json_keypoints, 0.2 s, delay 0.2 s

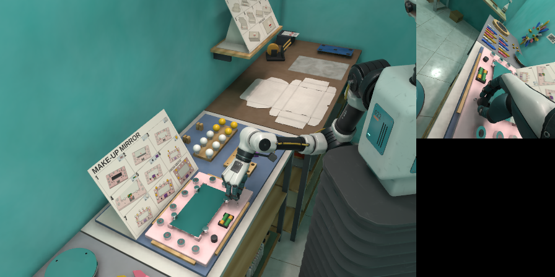R 380 -239 77, 0 0 -100, 73 68 0, 16, tips 15 30 124, 24 61 125, 6 61 125, -10 43 56, -22 42 51. Base. Camera 574 660 1024, -8 -80 -60, -99 13 -3
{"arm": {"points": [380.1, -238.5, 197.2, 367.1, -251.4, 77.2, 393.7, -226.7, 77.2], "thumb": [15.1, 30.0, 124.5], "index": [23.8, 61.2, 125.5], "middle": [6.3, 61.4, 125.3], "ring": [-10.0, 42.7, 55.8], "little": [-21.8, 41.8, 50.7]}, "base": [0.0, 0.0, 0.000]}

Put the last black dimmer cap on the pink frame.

{"arm": {"points": [378.5, -225.0, 191.2, 370.5, -232.1, 71.2, 386.5, -217.2, 71.3], "thumb": [16.2, 43.6, 120.7], "index": [22.6, 54.4, 123.5], "middle": [6.0, 55.5, 123.1], "ring": [-10.1, 43.3, 55.6], "little": [-21.4, 41.8, 50.6]}, "base": [0.0, -0.1, 0.000]}
